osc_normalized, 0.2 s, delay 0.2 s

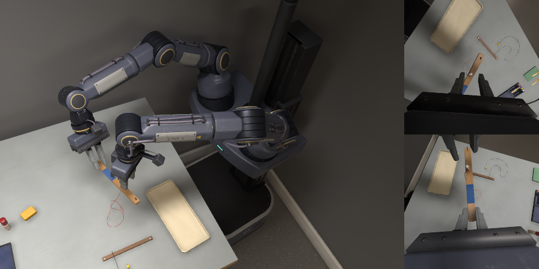R 642 3 198, -2 51 -86, 97 22 10, 17. L 606 125 240, 9 4 -100, 83 55 9, 32. Camera 836 654 1240, -41 -44 -80, -82 56 11

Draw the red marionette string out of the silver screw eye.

[0.000, -0.001, 0.000, 0.000, 0.000, 0.000, 1.00, -0.001, 0.002, -0.005, 0.003, 0.003, 0.003, 0.43]
